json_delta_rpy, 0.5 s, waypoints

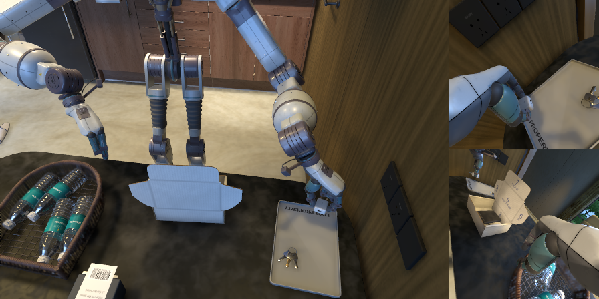R 546 -123 177, 14 9 -99, 80 58 17, 11, tips 21 36 153, 23 80 155, 8 54 93. L 655 602 95, 1 2 -100, -35 -94 -3, 15, tips 21 -34 152, 23 -84 154, 9 -54 80. Base. Camera 1261 335 910, -72 -5 -70, -7 100 0

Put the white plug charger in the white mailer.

{"right": {"position": {"x": -0.5, "y": 0.0, "z": -0.4}, "thumb": {"thumb_x": 0.2, "thumb_y": -0.4, "thumb_z": -0.1}, "index": {"index_x": -0.2, "index_y": 1.0, "index_z": 0.3}, "middle": {"middle_x": 0.0, "middle_y": -0.1, "middle_z": 0.4}}, "left": {"position": {"x": -33.5, "y": -122.9, "z": 14.7}, "rotation": {"roll": -0.4, "pitch": 0.9, "yaw": -21.1}, "grip": 0.01, "thumb": {"thumb_x": 1.8, "thumb_y": -15.9, "thumb_z": -4.0}, "index": {"index_x": 1.9, "index_y": 14.5, "index_z": -3.4}, "middle": {"middle_x": 0.0, "middle_y": -1.5, "middle_z": -1.1}}}
